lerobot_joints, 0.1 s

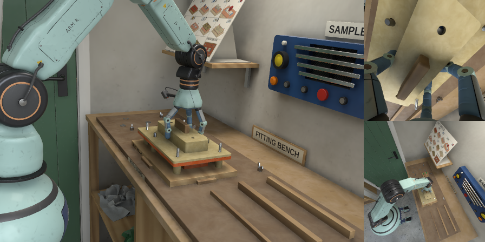R joints -17 29 99 -3 46 18, 481 151 105, 0 0 -100, 100 2 0, 71, tips 0 -64 145, 20 25 144, -25 24 144. Torso joints 291. Base. Camera -19 -826 475, 42 86 -29, 90 -43 6
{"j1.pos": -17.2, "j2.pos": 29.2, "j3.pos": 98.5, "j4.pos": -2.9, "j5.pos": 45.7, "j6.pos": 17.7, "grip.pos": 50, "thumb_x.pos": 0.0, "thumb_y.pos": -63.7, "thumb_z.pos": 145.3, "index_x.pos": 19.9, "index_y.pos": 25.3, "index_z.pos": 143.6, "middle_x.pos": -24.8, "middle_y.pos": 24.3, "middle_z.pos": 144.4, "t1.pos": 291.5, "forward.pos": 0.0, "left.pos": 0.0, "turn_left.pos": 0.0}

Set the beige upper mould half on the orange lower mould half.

{"j1.pos": -17.2, "j2.pos": 29.5, "j3.pos": 98.1, "j4.pos": -2.7, "j5.pos": 46.3, "j6.pos": 17.7, "grip.pos": 54, "thumb_x.pos": 0.0, "thumb_y.pos": -67.2, "thumb_z.pos": 145.3, "index_x.pos": 24.0, "index_y.pos": 26.9, "index_z.pos": 143.6, "middle_x.pos": -28.9, "middle_y.pos": 25.9, "middle_z.pos": 144.4, "t1.pos": 291.4, "forward.pos": 0.0, "left.pos": 0.0, "turn_left.pos": 0.0}
